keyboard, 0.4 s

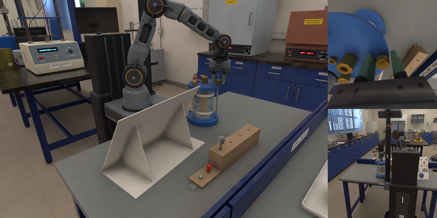R 265 278 989, 0 100 0, 93 0 -36, 36. Base. Camera 1334, -1 39 92, 100 3 0

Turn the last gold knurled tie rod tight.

> q47
